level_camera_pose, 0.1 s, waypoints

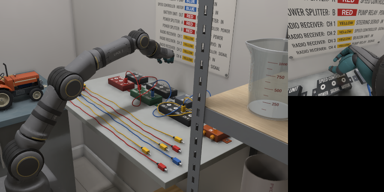R 86 372 1249, 0 70 71, 100 -1 1, 10, tips 13 23 104, 13 55 105, 6 37 62. Base. Camera 511, 0 39 92, 100 0 0
R521593562500570571600499501010t500500500i500500500m500500500 B500500500

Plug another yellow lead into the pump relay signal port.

R493593577493570571599499511010i501500501m500500499
